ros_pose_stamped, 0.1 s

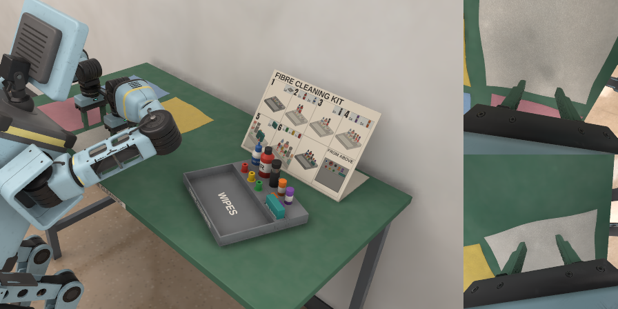R 438 -91 41, 0 0 -100, -100 -1 0, 59. L 433 90 43, 0 0 -100, -100 -2 0, 60. Base. Camera -277 -1265 920, 61 57 -56, 71 -70 6
right_pose: {position: {x: 0.4375, y: -0.0906, z: 0.0413}, orientation: {x: 0.709, y: -0.705, z: 0.001, w: 0.001}}
right_gripper: {position: 0.0588}
left_pose: {position: {x: 0.4331, y: 0.0902, z: 0.0433}, orientation: {x: -0.713, y: 0.701, z: 0.000, w: 0.002}}
left_gripper: {position: 0.0596}
base: {forward: 0.0000, left: 0.0000, turn_left: 0.000}

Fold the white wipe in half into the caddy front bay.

right_pose: {position: {x: 0.4374, y: -0.0904, z: 0.0242}, orientation: {x: 0.709, y: -0.705, z: 0.001, w: 0.000}}
left_pose: {position: {x: 0.4330, y: 0.0904, z: 0.0258}, orientation: {x: -0.714, y: 0.701, z: -0.001, w: 0.001}}
base: {forward: 0.0000, left: -0.0001, turn_left: 0.000}
